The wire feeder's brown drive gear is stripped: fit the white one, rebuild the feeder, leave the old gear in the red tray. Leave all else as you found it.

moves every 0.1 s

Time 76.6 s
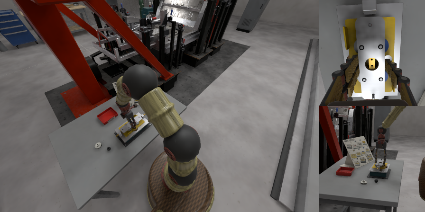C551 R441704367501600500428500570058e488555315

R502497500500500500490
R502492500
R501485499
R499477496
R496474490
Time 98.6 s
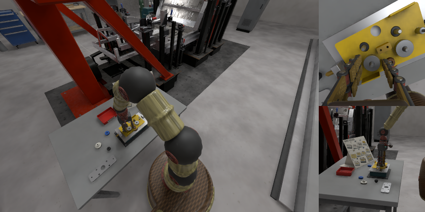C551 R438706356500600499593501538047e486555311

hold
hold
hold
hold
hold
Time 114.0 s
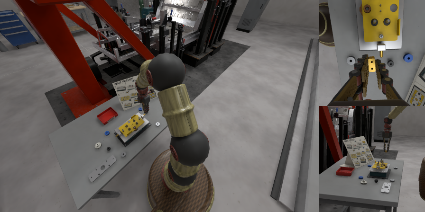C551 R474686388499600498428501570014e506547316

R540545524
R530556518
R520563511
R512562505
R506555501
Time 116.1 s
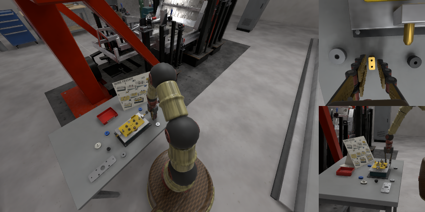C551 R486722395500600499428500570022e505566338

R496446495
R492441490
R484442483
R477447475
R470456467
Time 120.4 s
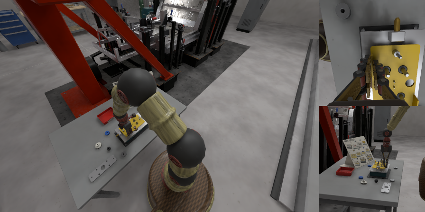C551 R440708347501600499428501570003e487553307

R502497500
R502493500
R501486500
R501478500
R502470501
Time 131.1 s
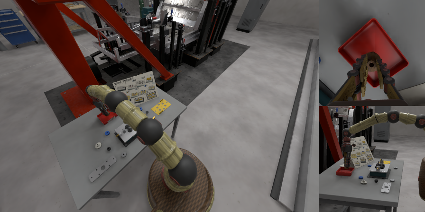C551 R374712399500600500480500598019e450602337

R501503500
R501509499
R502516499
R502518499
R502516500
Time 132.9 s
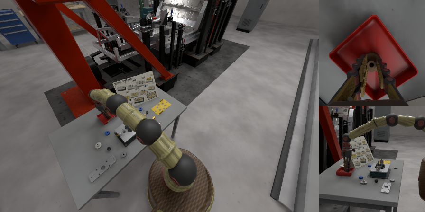C551 R374723399500600499480501598023e448609338

hold
hold
hold
R502493500
R502484500
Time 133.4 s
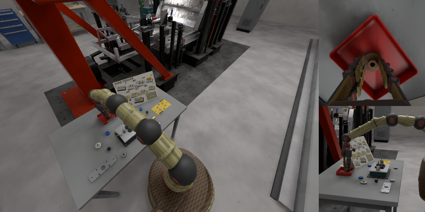C551 R374722399501600499480501598032e449609338

R501477494500500501507
R501477484500499501500
R502482468500497500500
R501486451500495499500
R500490439500493499500
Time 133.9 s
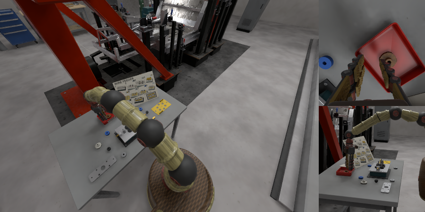C551 R374714387500600500476500597035e450596330

R500494434500492500500
R500497433499493500500
R501498433499493500500
R500499433499492500500
R500501433499492500500
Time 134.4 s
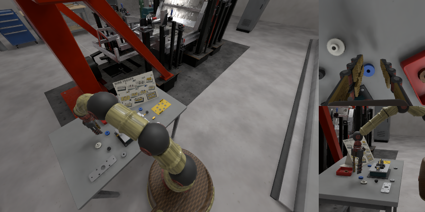C551 R374713350500600500462499593039e450581313

R500503438499493500500
R501505446499493499500
R501506460499494500500
R501508474499495500500
R501506487
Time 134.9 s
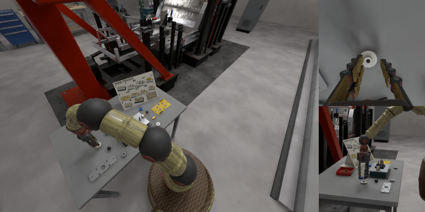C551 R374717330500600500453500588039e449578302

R501502495499499500500
hold
hold
hold
hold
R504499500
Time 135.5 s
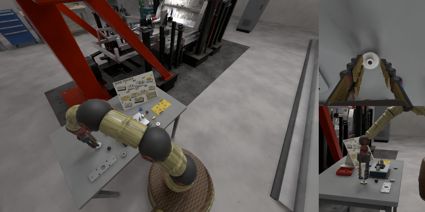C551 R374718328500600500452500588039e448578301

R506501499
R506502499
R505503499
R503506499
R502509499
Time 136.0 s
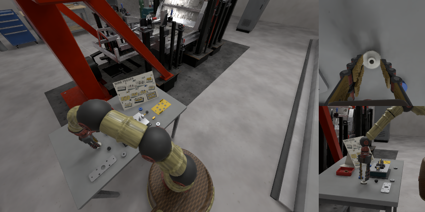C551 R375721328500600499452501588039e448579301

R501509500
R501506500
R502503500
R502501500500500500473
hold
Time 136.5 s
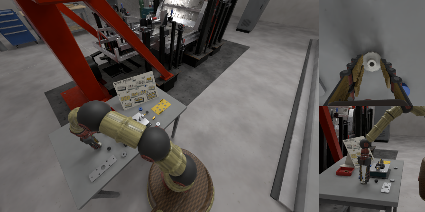C551 R376724328501600499452501588039e447581302

R501499500
hold
hold
hold
hold
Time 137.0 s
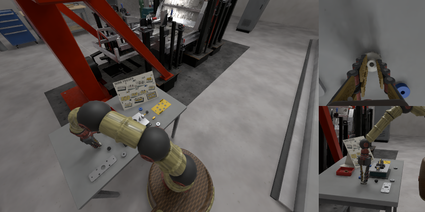C551 R375724328501600499452501588020e447581302

hold
hold
hold
R501496500
R501487500
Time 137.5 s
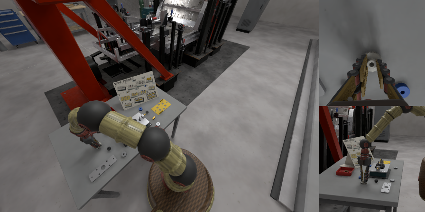C551 R375724328500600499452501588019e447581302

R503476501
R511461504500498500500
R522452508500496500500
R535449514500495500500
R547456519500494499500
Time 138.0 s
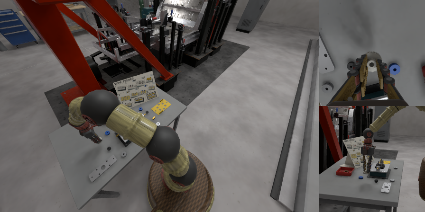C551 R385703332499600500448500585019e458567301

R555465523500493499500
R558472525500493499500
R560477526500493499500
R562482526500493498500
R564486526500494498500
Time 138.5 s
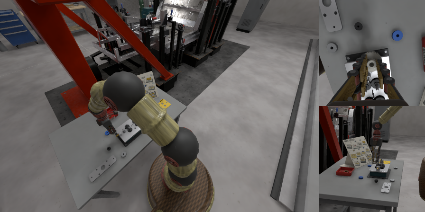C551 R411692344499600499438500579019e479553302

R564490527500494499500
R564493527500493499500
R563498526500493499500
R555503523501494498500
R545509519501495498500
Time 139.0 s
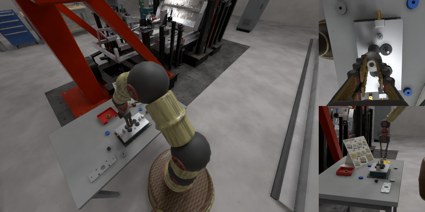C551 R443690358499600499429500571019e495547304

R528518511
R513526505
R504526501
R501519500
R501509499
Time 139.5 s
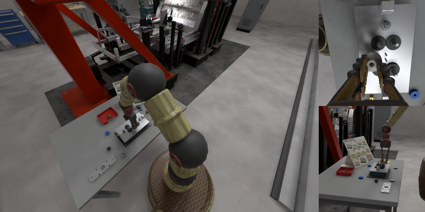C551 R448701360501600499428501570019e494551310

hold
R502498499500500501500
hold
hold
R501501501
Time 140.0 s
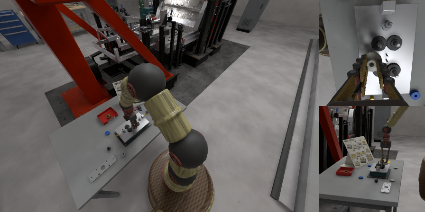C551 R448702360500600499428501570019e493551310

R502503501
R502504500
R501504500
R501504500
R501505500
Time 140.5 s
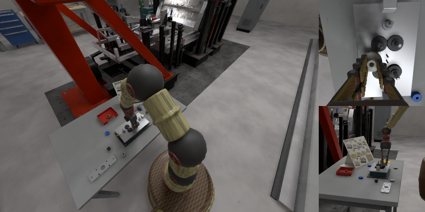C551 R448705360500600499428501570019e492553312

R502506500
R502507500
R502507500
R501506500
R501504500
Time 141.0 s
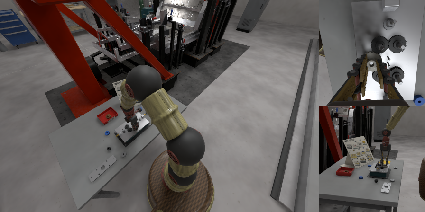C551 R449708360500600499428501570019e490555313

R501502500
hold
R502499500
hold
hold
R502500500500500500514
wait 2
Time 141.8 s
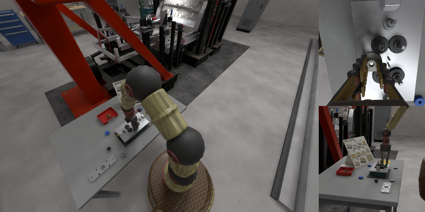C551 R448709360500600499428501570020e490555314

hold
R501498500
hold
R501493499
R501485499
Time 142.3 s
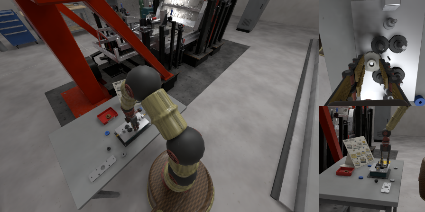C551 R449709360500600499428501570033e490555313

R501474500500500500489
R501466500
R507467505
R516474514500500500500
R528485525
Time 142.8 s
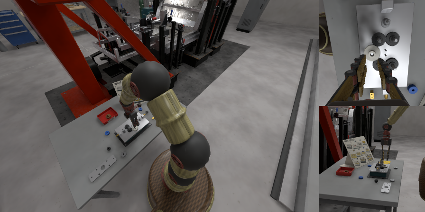C551 R451695363500600500428500570022e497549309

R538493536
R546501542
R548506544
R548509544
R548512543
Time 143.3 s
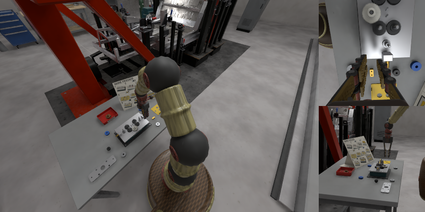C551 R472696383499600498428501570022e505551318

R547514542
R546517542
R545521541
R543525539
R538527534
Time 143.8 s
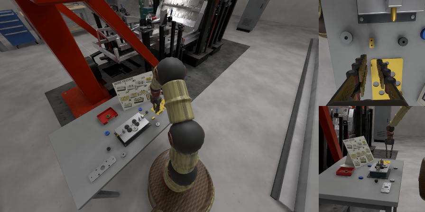C551 R495706404499600498428501570022e512560335

R530528527
R520525518
R511520508
R504513502
hold
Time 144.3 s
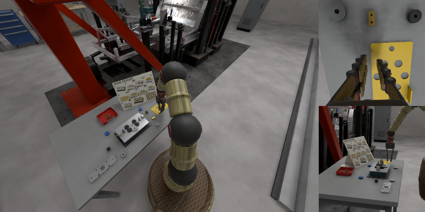C551 R504717412500600498428501570022e516569345

hold
hold
hold
hold
hold
R498498498
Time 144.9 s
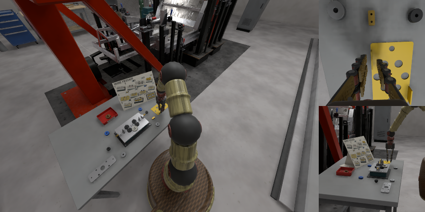C551 R504718413500600499428501570022e515570345

hold
hold
hold
R500503498
R500507497
R500511497
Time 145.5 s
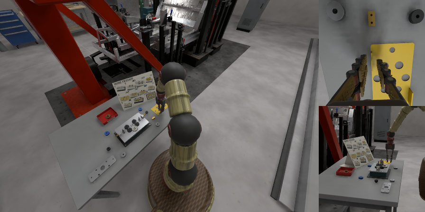C551 R504720412500600499428501570022e515571346

R500511499501501500500
R500510499
R500508499
R500505499
R500502498500500500478
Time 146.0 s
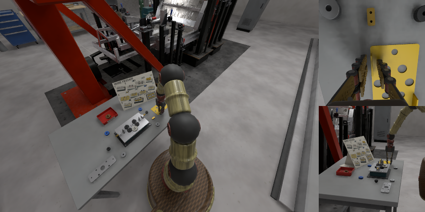C551 R504726412500600500429500570022e515574348

hold
hold
R500498499
hold
hold
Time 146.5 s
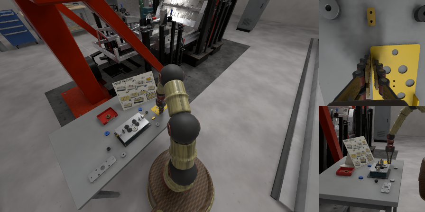C551 R504726412500600499429500570004e515574348

hold
hold
hold
hold
R500497499
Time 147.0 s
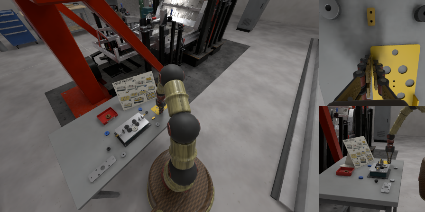C551 R504726412500600499429501570003e515574348

R500489499
R500477498
R499460498
R497447496
R494438494
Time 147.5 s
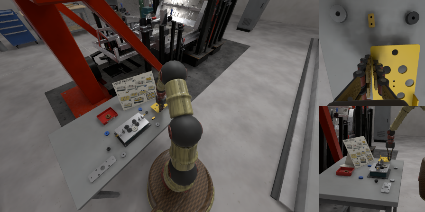C551 R504715412500600500429500570003e516565341

R491436489500499499500
R486436485
R481438480
R474445473
R468453466
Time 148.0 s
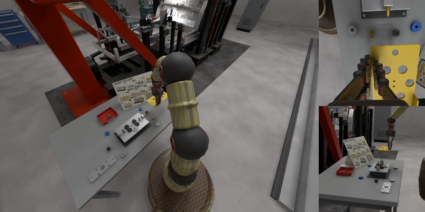C551 R497684405501600501428500570003e515549322

R462465459
R457476456
R455489453499500501500
R454498452
R455506452
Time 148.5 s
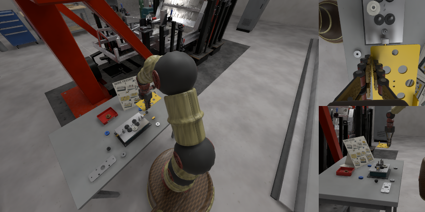C551 R474672382501600501428500570003e511542305

R455512452
R456518453
R457523455
R459527456
R461529459
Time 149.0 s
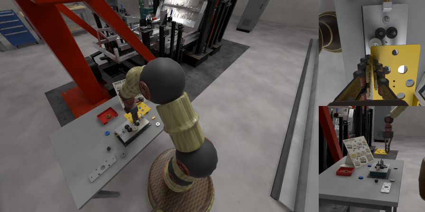C551 R454680362502600500428501570003e503543300

R467529464
R474526471
R483520480
R491514488
R497507495
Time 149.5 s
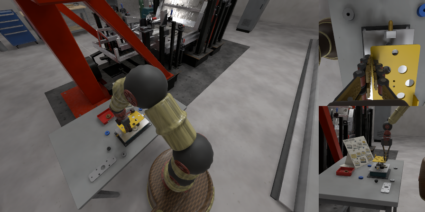C551 R440694347501600500428501570003e494547301

hold
hold
hold
hold
hold
R503498501
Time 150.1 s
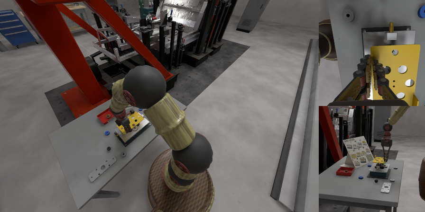C551 R440695346501600500428501570003e493548301

hold
hold
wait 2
R501500499
R501502499
R501503499
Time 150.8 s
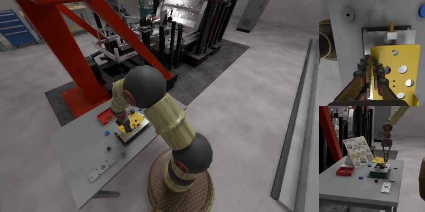C551 R440696346501600500428501570003e493548301

R501504500
R501504500
R501504500
R501505500
R501508500
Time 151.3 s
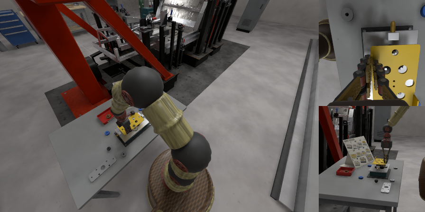C551 R440699346501600500428501570003e491549302

R501508500
R501506500
R502505500
R502504500
R502506500
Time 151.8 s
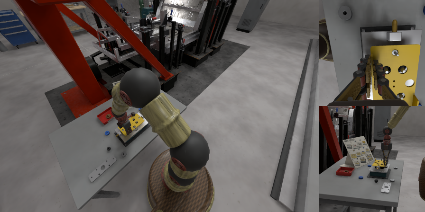C551 R440703346501600500429500570003e489551304

R501508499
R501509500
R501507500
R501505500
R501502499
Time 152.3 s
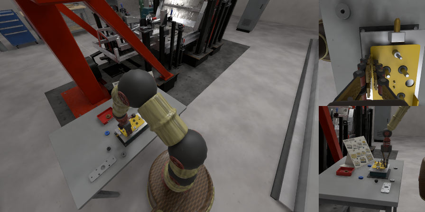C551 R440708346501600500428501570003e487554306

hold
hold
R501501500500499500514
R501501500500499500512
hold
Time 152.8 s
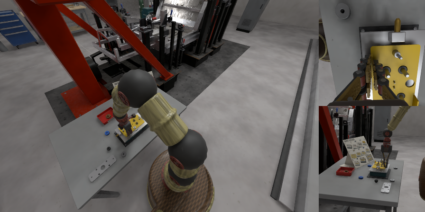C551 R440708346500600500428500569003e487554306

hold
hold
R502498499
Re494499506
hold
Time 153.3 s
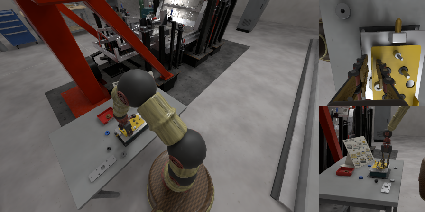C551 R440708346500600500428500569018e487554307

R501493500
R501484500
R502473500500500500515
R503467501
R509466508
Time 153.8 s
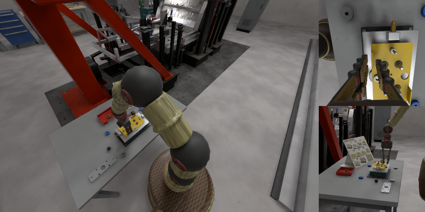C551 R441698346500600500428500569018e491549303

R518470519
R529474531
R539477540
R544481546
R547486548
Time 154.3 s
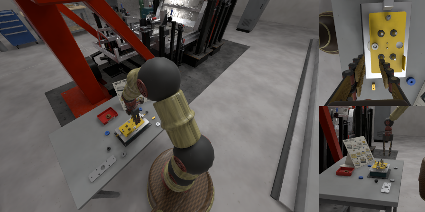C551 R457686365499600499428500569033e502544304

R547494548
R547502549
R545513547
R543525544
R537539537501501499500
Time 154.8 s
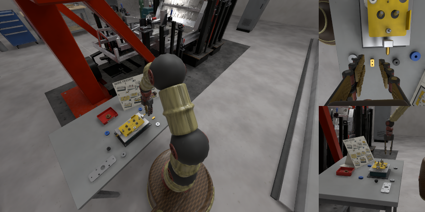C551 R479693388499600499428500569033e507549318

R529550529
R520554518
R511551510
R505540504
R502528500
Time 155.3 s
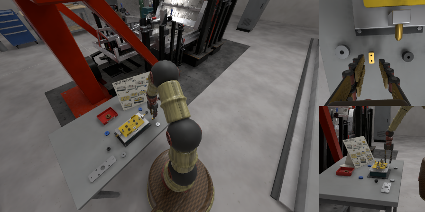C551 R486717396500600499429501570033e507563335

R500516498
R500507498
hold
hold
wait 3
R499498498
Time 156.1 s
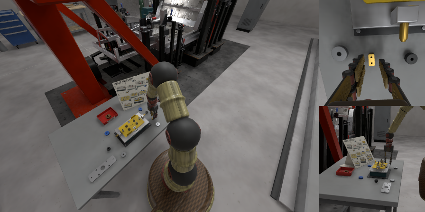C551 R486720396500600500428500570033e506566338

hold
R499498498
hold
hold
R500502499
R500505499
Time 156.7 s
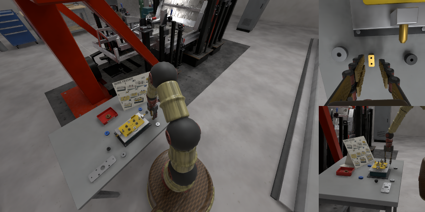C551 R486720396500600500428500570033e505566338

R500509498500501499500
R500510499
R500509498500500500500
R501507499
R501504499
